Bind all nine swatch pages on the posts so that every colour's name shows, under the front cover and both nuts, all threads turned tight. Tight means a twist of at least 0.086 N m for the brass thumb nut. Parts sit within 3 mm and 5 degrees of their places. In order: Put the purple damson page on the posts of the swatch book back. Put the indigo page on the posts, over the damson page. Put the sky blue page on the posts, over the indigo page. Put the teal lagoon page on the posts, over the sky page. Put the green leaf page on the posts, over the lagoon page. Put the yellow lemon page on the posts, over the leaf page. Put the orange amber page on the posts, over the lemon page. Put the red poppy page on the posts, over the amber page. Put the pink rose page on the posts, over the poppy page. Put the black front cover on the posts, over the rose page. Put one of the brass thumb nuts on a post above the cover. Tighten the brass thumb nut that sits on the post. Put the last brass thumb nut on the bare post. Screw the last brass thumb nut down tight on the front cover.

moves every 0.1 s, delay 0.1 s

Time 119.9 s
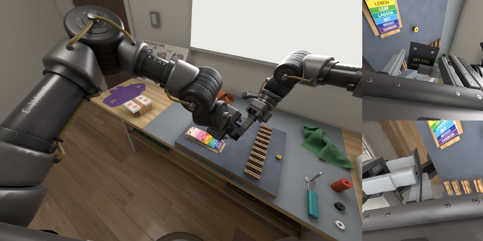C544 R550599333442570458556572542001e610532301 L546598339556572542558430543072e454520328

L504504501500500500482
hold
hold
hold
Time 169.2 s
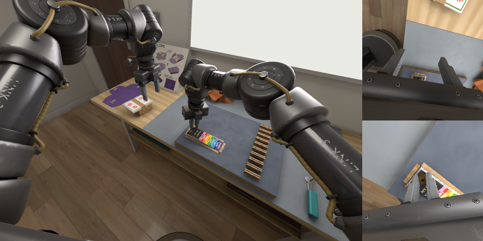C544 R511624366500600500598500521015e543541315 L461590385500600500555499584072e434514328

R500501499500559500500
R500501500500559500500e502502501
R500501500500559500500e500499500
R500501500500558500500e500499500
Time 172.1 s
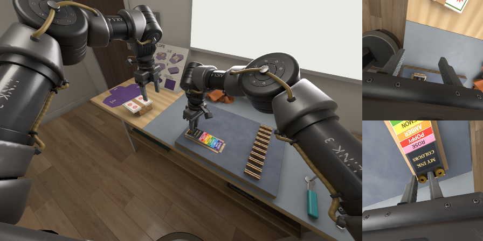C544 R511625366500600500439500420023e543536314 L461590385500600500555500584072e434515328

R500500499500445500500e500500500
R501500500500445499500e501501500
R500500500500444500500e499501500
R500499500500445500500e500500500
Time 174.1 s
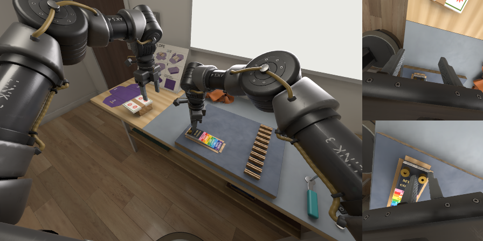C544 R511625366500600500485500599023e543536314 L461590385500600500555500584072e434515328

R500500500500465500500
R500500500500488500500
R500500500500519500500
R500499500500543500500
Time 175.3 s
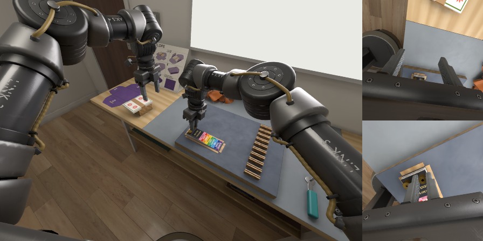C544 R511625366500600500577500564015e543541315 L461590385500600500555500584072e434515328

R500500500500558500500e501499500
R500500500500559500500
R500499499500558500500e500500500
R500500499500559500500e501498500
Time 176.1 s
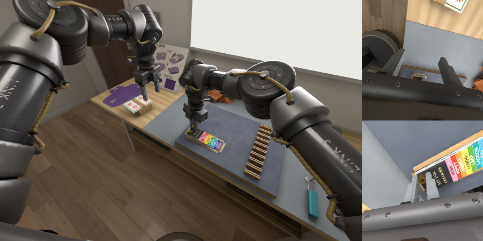C544 R511625366500600500557500418015e543541315 L461590385500600500555500584072e434515328

R500500500500559500500e499501500
R500500500500558501500e501499500
R500500500500559500500e500499500
R500500500500558500500e500500500
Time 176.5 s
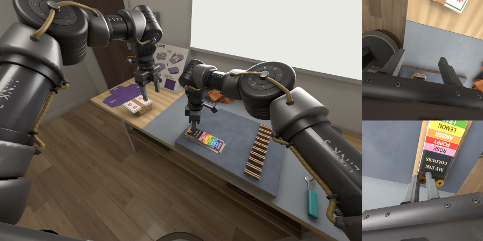C544 R511625366500600500478500403015e544541315 L461590385500600500555500584072e434515328

R500500500500559500500e500501500
R500500500500558500500e500500500
R500499500500558500500e500500500
R500499501501559500500
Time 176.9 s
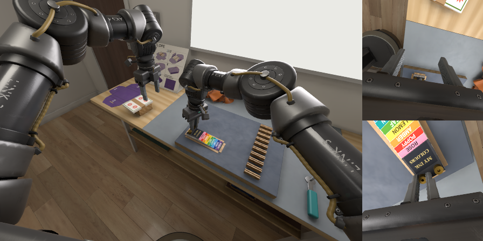C544 R511625366500600500413500450015e543541315 L461590385500600500555500584072e434515328

R499500500501559500500
R499500500500555500500
R500500500500535501500
hold
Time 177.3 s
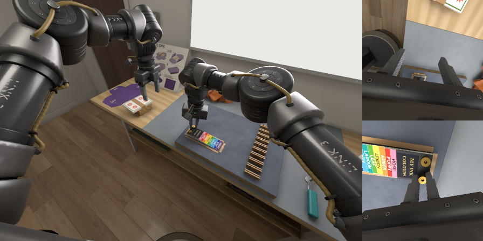C544 R511625366501600501404501529015e542544315 L461590385500600500555500584072e434515328

R500500500500502500500
hold
hold
hold
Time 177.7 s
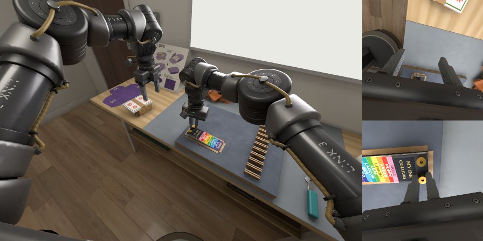C544 R511625366500600500409500541015e543545315 L461590385500600500555500584072e434515328

R500499500500499500510e501495500
R500499500500494500508e502493500
R500499500500476500500
R500500499500456500500e502489499
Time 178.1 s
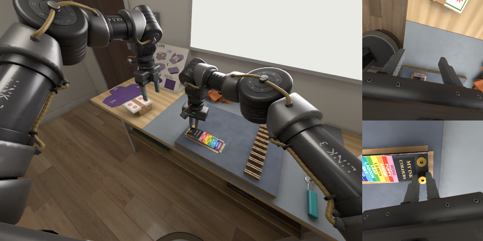C544 R511625366500600500407500538019e543544315 L461590385500600500555500584072e434515328

R500500500500445500500
R500500500500443500500
R500499500500443500500
R500500499500443500500
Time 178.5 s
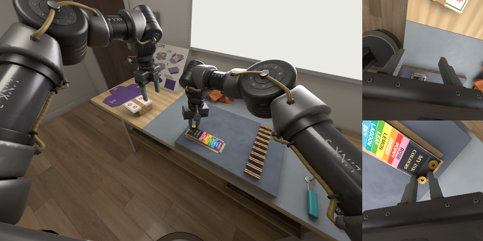C544 R511625366500600500405500469023e543540314 L461590385500600500555500584072e434515328

R500500499500442500500
R500500499500442500500e498496499
R500499500500444499500e499502500
R500500500500444500500e501504501
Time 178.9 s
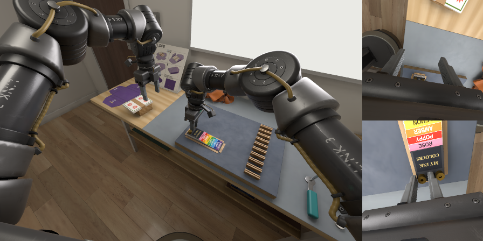C544 R511625366500600500457500410023e543536314 L461590385500600500555500584072e434515328

R500500500500443500500e500500500
R500500500500443500500e501499500
R500499500500442500500e501499500
R500499500500443500500e500500500
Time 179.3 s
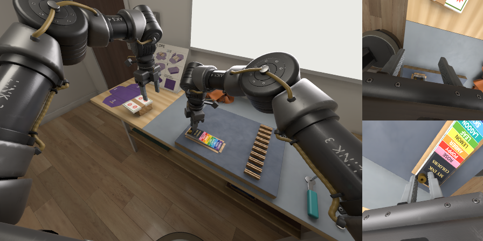C544 R511625366500600500536500407023e543536314 L461590385500600500555500584072e434515328

R500500500500442500500e500501500
R500500500500442500500
R500500500500443500500e501499500
R500500500500443500500e500500500
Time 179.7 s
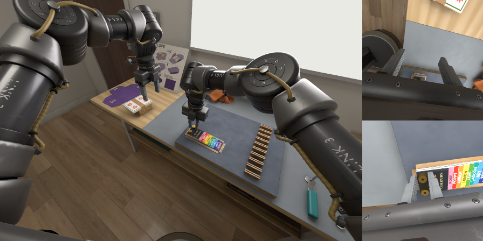C544 R511625366500600500593500462023e543536314 L461590385500600500555500584072e434515328

R500500500500443500500e500501500
R500500500501442500500e500499500
R500500500500442500500e501500500
R500499500500442500500e500500500
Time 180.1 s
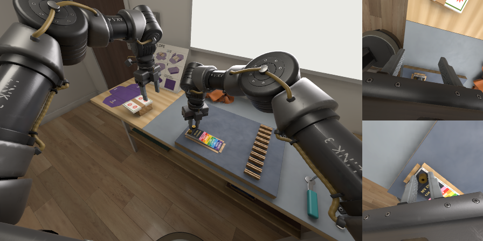C544 R511625366500600500591500541023e543536314 L461590385500600500555500584072e434515328

R500500499500443500500e500500500
R500500499500443500500e501499500
R500500500500443500500e499500500
R500500500500443500500e499501500
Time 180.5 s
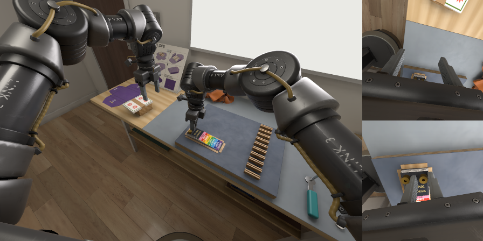C544 R511625366500600500532500595023e543536314 L461590385500600500555500584072e434515328

R500500500500443500500e500499500
R500499500500446500485
R501499500500464500500
R500500499500488500500
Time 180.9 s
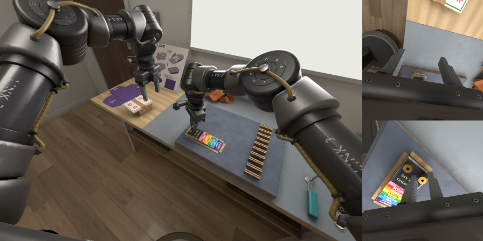C544 R511625366500600500455500589022e543535313 L461590385500600500555500584072e434515328

R500500500500519500500
R500500500500543500500
R500500500500556500500
R500500500500559500500
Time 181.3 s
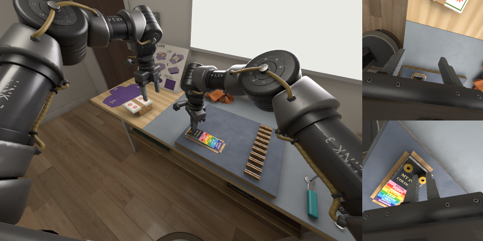C544 R511625366500600500470500595015e543536314 L461591385500600500555500584072e434515328

R500500500500558500500
R500500500500558500500
R501501499500558500500e502505501
R500500499500558500500e501499500
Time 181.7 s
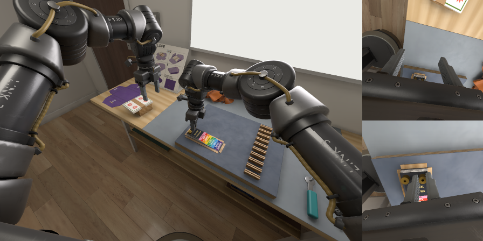C544 R511625366500600500551500586015e543541315 L461591385500600500555500584072e434515328

R500500499500558500500e501499500
R500500499500558500500e500500500
R500500500500558500500e500500500
R500500500500558500500e500500500
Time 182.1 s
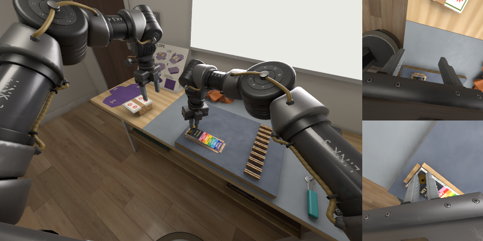C544 R511625366500600500598500521015e543541315 L461590385500600500555500584072e434515328

R500500500500558500500e500500500
R499500500500558500500e502501501
R499500500500559500500e502501501
R499500500500558500500e500500500
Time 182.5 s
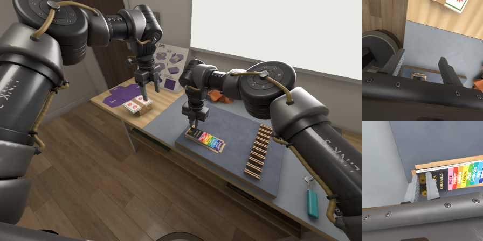C544 R511625366500600500582500442015e543541315 L461590385500600500555500584072e434515328

R499500500500558500500e500499500
R499500500500558500500e500500500
R499500500500559500500e500499500
R499500500501559500500e501500500
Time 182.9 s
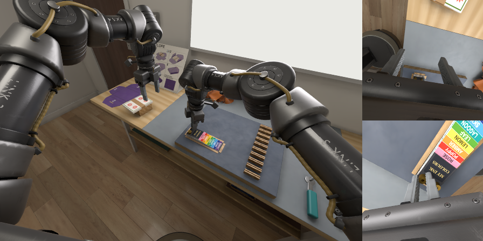C544 R511625366500600500514500401015e543541315 L461590385500600500555500584072e434515328

R499500501501558500500e500501500
R499500501500558501500e500500500
R499500501500559501500e500500500
R499500501501558500500e503501501
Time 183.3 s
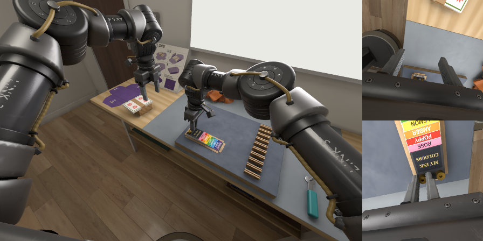C544 R511625366501600500436500423015e543541315 L461590385500600500555500584072e434515328

R500500501501558500500e501500500
R500500501501559501500
R500500502501559501500
R500500501500554500500
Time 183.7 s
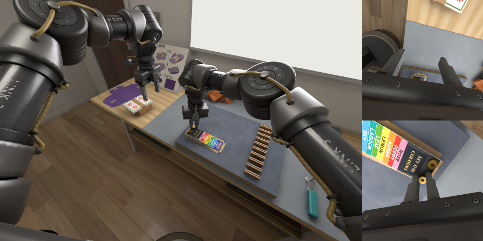C544 R511625366501600500400501496015e544542315 L461590385500600500555500584072e434515328

R500500501500536500500
hold
hold
hold
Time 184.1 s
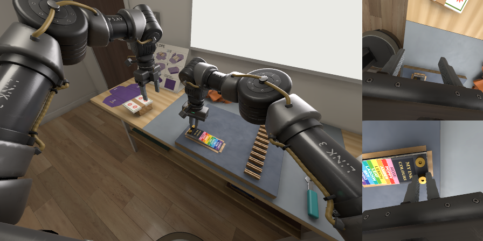C544 R511625366501600500411500546015e543545315 L461590385500600500555500584072e434515328

R500500500500499500510
R500500500500494500508
R500500500500475500500
R500500500500455500500e501489499
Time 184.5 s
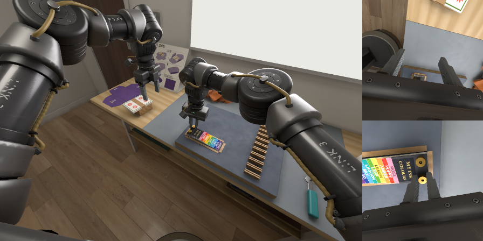C544 R511625366500600500408500540023e543545315 L461590385500600500555500584072e434515328

R500500500500445500500
R500500499500442500500
R500500499500442500500
R500499500500441500500e499486498
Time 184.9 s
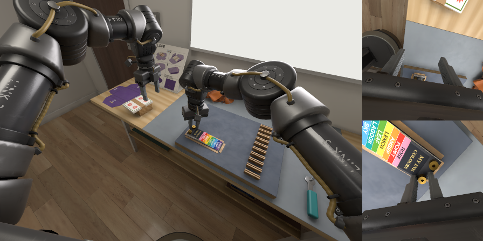C544 R511625366500600501406500465023e544541315 L461590385500600500555500584072e434515328

R500500500500442500500
R500500500500443500500e497492498
R500500500500443500500e498498499
R500499500500443500500e500501500
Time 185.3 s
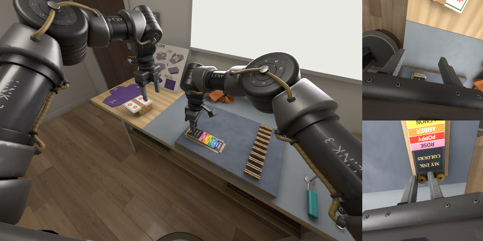C544 R511625366500600500462500407023e543536314 L461590385500600500555500584072e434515328

R500499500500442500500e501503501
R500500500500442500500e501503501
R500500500500441500500
R500500499500441499500e499497499
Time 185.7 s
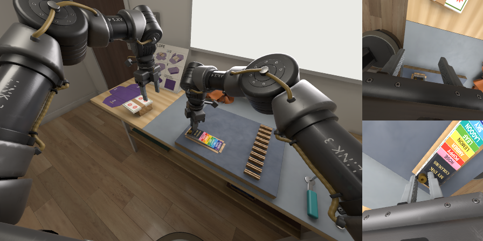C544 R511625366500600500542500409023e543537314 L461591385500600500555500584072e434515328

R500500500501442499500e500501500
R500500500500443500500e500501500
R501500500500443500500e500499500
R500499500500442500500e501500500
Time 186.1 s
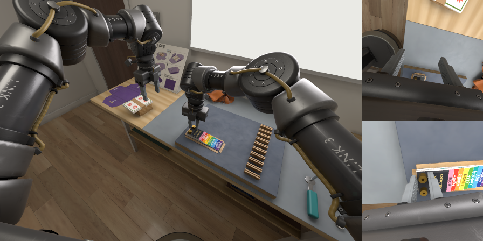C544 R511625366500600500595500469023e543536314 L461590385500600500555500584072e434515328

R500499500500442500500e501499500
R500500500500441500500e500500500
R500500500500442500500e500500500
R500500500500442500500e499500500
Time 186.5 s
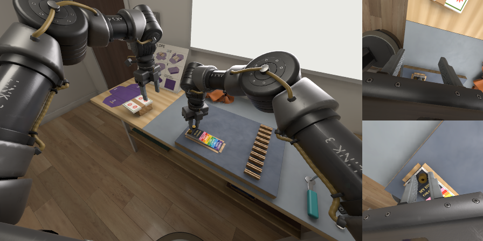C544 R511625366500600500587500549023e543536314 L461590385500600500555500584072e434515328

R500500500500442500500e500499500
R500500499500442500500e499500500
R500500499500442500500e500503501
R500500500500442500500
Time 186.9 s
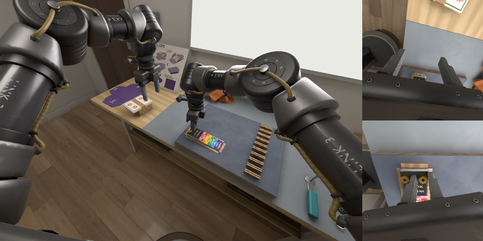C544 R511625366500600500523500597023e543536314 L461590385500600500555500584072e434515328

R500500500500442500500e499496499
R500500500500445499485
R500499499500464500500
R500499500500487500500
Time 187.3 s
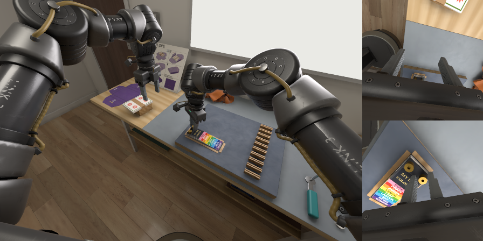C544 R511625366501600501449500586023e543535313 L461590385500600500555500584072e434515328

R500500500500519500500
R500500500500543500500
R500500500500556500500
R500500500500559501500
